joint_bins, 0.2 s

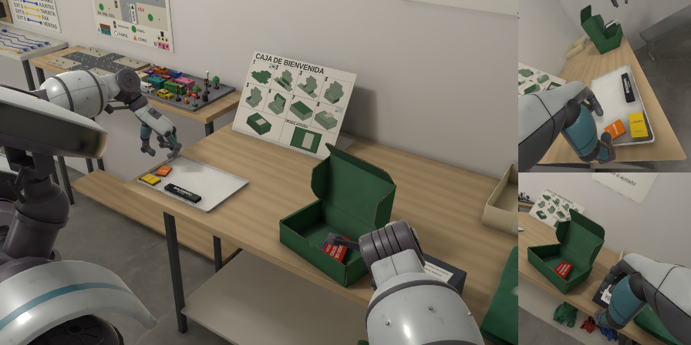R joints 101 67 -68 124 58 -54 46, 711 -209 166, 16 19 -97, 93 30 21, 49, tips 21 23 153, 29 93 155, 5 93 155. L joints 99 78 -71 70 122 -71 -73, 689 663 63, 0 1 -100, -54 84 1, 24, tips 24 -27 136, 25 -89 137, 9 -54 89. Torso joints 368. Base. Camera 8 -675 898, 54 66 -52, 77 -63 -1

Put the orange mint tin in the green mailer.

128 128 128 128 128 128 128 105 128 128 128 128 128 128 128 128 128 128 128 128 128 128 128 128 66 128 128 128 128 128 128 128 128 128 128 128 128 128
